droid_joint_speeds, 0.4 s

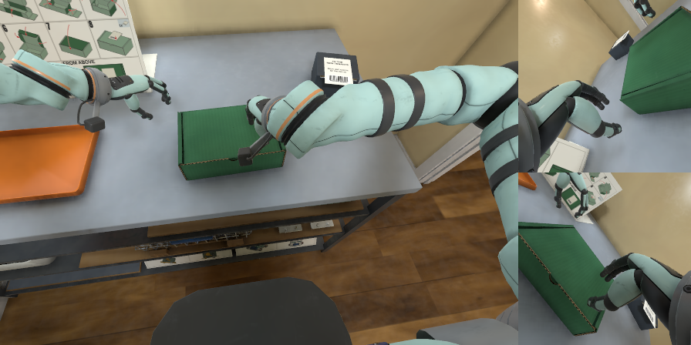R joints 83 52 -69 132 70 -106 118, 465 -59 940, 18 1 -98, 96 23 18, 42, tips 13 12 104, 17 66 106, 4 67 105. L joints 115 66 -127 99 27 8 72, 585 161 913, 18 -21 -96, -60 75 -27, 40, tips 13 -13 105, 18 -66 105, 3 -65 105. Torso joints 199. Base. Head -8 50. Camera 161 -10 1303, 49 -9 -86, -14 -99 3

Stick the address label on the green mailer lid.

[-0.37, 0.41, -0.05, 0.09, -0.94, 0.15, 0.05, 0.48, 0.000, 0.000, 0.000, 0.000, 0.000, 0.000, 0.000, 0.000, 0.000, 0.43, -0.16, -0.40, -0.18, -0.84, 0.85, 0.27, 0.50, -0.002, 0.003, 0.000, 0.000, 0.000, 0.000, 0.000, 0.000, 0.000, 0.001, 0.000, 0.000, 0.000, 0.00, 0.00]
